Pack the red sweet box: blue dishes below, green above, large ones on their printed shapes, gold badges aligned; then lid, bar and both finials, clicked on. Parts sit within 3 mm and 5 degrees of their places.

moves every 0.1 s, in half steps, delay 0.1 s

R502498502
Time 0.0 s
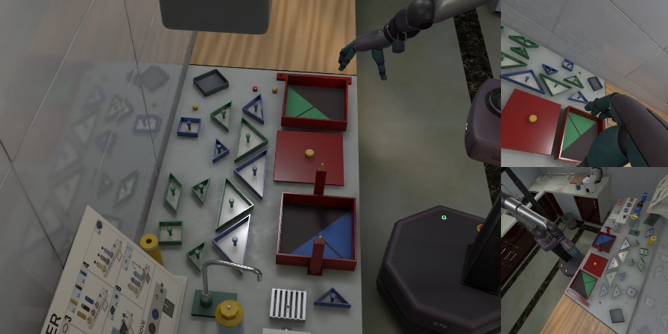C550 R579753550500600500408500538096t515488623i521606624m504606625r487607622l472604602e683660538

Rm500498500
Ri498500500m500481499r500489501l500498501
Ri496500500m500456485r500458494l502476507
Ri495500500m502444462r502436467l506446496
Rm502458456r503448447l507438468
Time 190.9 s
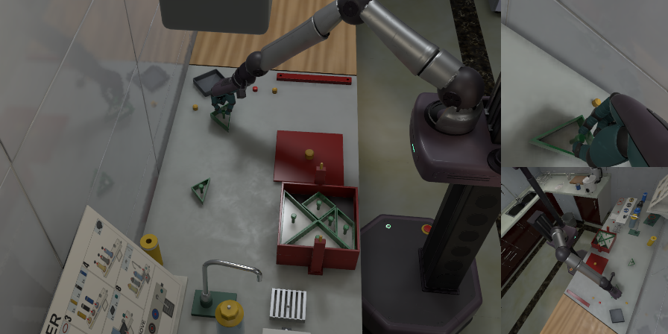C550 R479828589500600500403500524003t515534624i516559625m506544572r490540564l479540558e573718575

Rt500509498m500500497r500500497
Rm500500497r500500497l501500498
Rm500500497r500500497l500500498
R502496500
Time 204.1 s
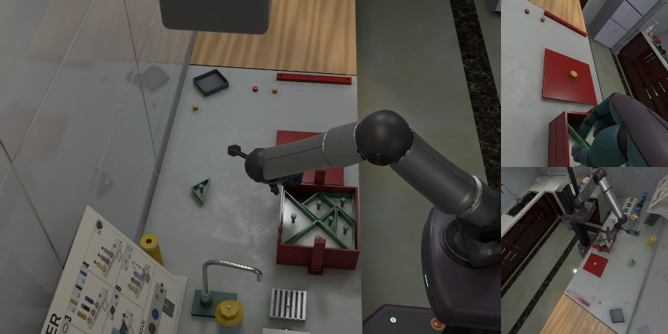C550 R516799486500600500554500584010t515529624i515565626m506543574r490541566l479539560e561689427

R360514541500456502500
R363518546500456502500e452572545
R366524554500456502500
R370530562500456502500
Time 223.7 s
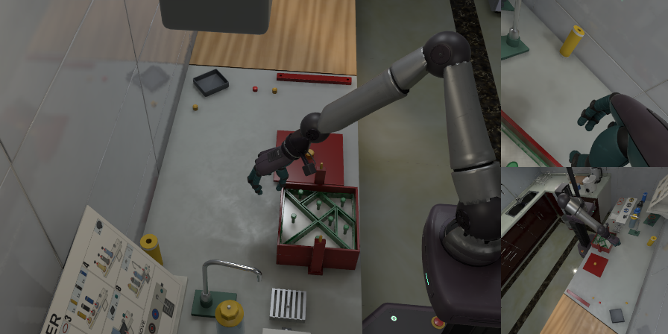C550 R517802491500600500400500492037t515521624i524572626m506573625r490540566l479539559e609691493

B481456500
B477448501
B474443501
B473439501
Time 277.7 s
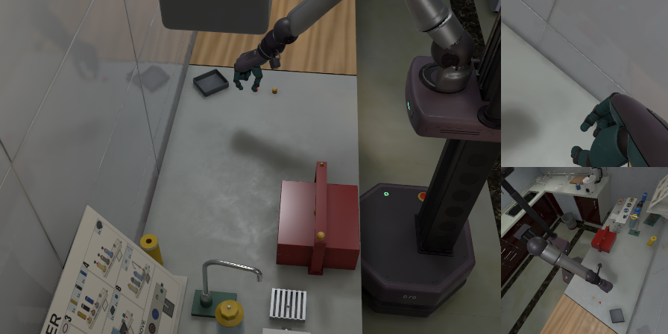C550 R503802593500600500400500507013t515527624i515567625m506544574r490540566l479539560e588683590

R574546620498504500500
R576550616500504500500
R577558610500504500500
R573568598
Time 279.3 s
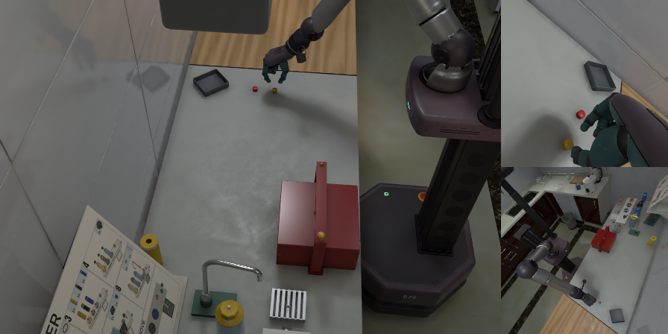C550 R522823621500600500401500511013t515527624i515567625m506544574r490540566l479539560e594695616

R502500498
hold
hold
hold
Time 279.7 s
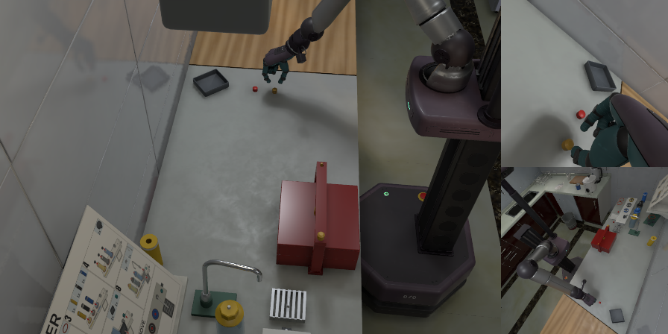C550 R522823621500600500401500511013t515527624i515567625m506544574r490540566l479539560e593695616

R502508500
R504520501
R504536501
R502546502500500502500
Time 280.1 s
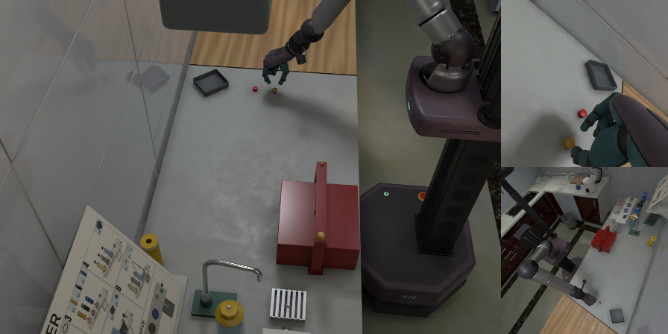C550 R523826621500600500401500511013t515527624i515567625m506544574r490540566l479539560e592696616

R502544500
R502538500t500504500i500495500
R502524500
R502514500t500504500i501495500
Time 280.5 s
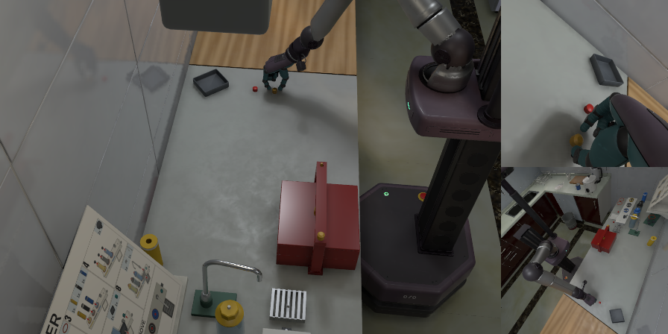C550 R522832622500600499401500511009t515530624i515564626m506544574r490540566l479539560e588701617

Rt500504500i501494500
hold
Rt500501500i500497499
Rt501505498i501494497m500499498r500500499l500501498
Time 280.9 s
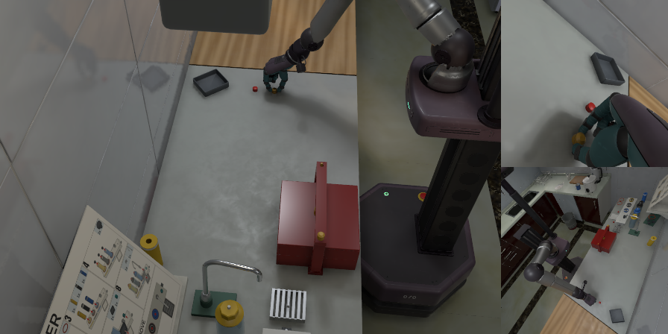C550 R522833622500600500401500511007t515531625i516561626m506544574r490540566l479539560e588701617

Rt501510497i501490496m500500497r500500497l501500497
Rt501511497l501501497
Rt501511497i501490497m500500497r500500497l501501497
Rm500500497r500500497
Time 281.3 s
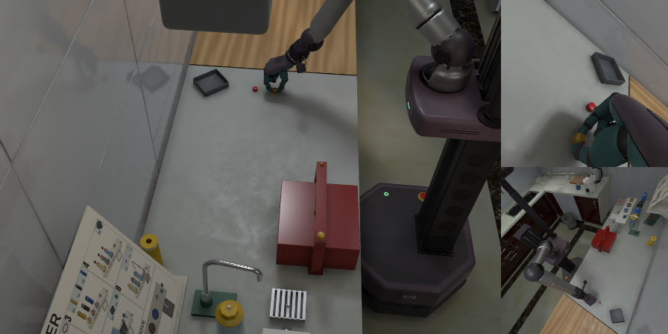C550 R523833622500600500401500511005t515532624i516560625m506544571r490540562l479540556e587701617

R500496500m500500497r500500497l500500498
R500482500m500500497r500500497l500500498
R500462498
R501432494m500500497r500501497l500501498
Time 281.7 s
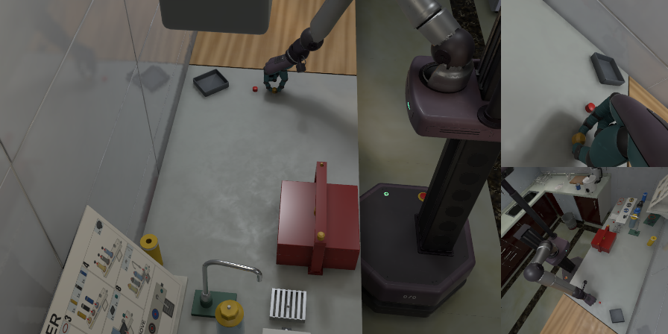C550 R522831622500600500401500511005t515532624i516560625m506544568r490540560l479540554e589700617

R500408488
R497390468
R492382447m500500497r499501498l500501498
R488388417
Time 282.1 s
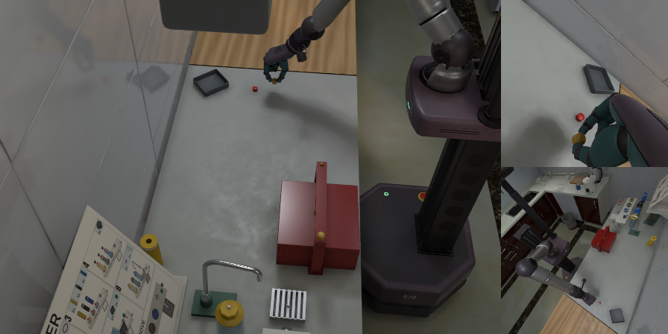C550 R521814617499600500401499511005t515532624i516560625m506545564r490541557l478541552e596689612

R485398395
R486412381m500501499r500502499
R489422370
R494432365
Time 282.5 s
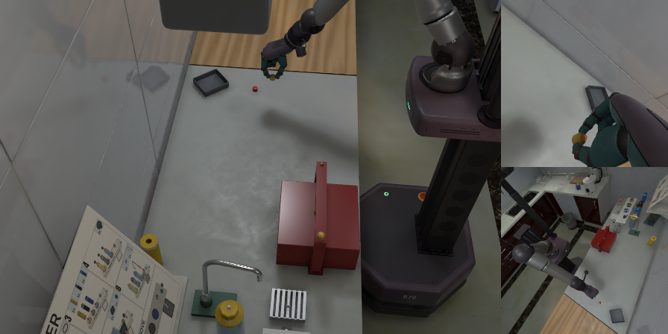C550 R519800598500600500401500511006t515532624i516560625m506545563r490543556l478542551e598678596

R498436363
R506442360
R510444359
R516448358
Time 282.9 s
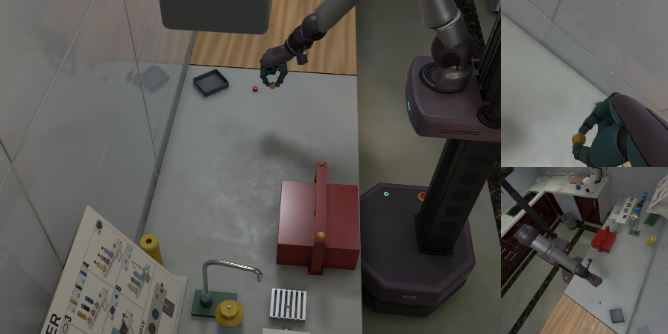C550 R519791577500600500401500511006t515532624i516560625m506545563r490543556l478542551e601671575

R522452359
R528454358
R534456358
R540460359
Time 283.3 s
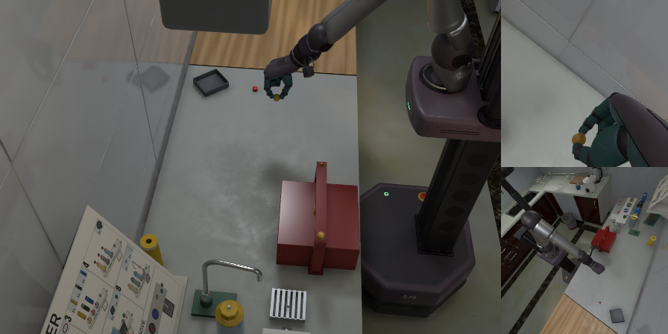C550 R523784555500600500401500511006t515532624i516560625m506545563r490543556l478542551e608667555

R546464360
R552468361
R560470362e580500426
R567474365
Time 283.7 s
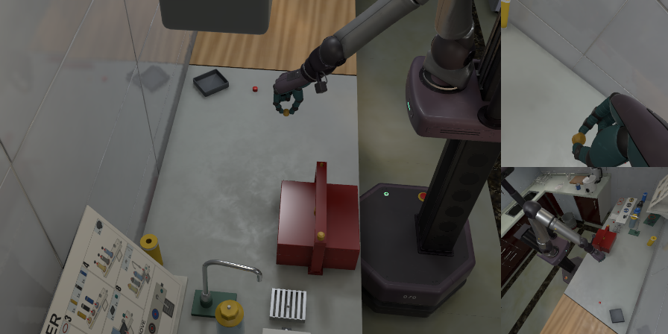C550 R530780533500600500401500511006t515532624i516560625m506545563r490543556l478542551e620667540

R574480368
R578490371
R581500375502500498500
R576516388
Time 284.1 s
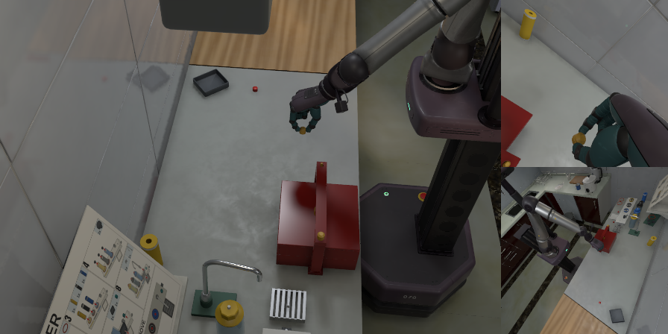C550 R540778515500600500401500511006t515532624i516560625m506545563r490543556l478542551e632667531

R569532407
R551542436
R535544461
R518532483
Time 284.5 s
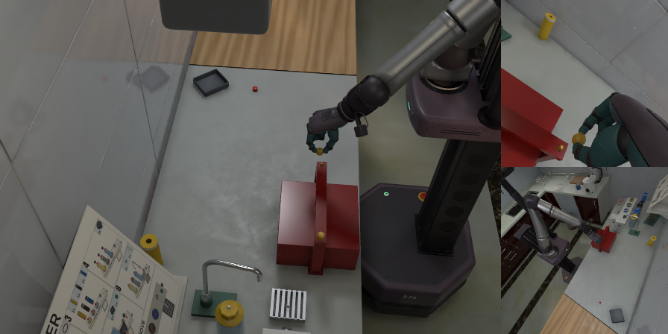C550 R549784503500600501401500511006t515532624i516560625m506545563r490543556l478542551e638671522

hold
hold
hold
hold
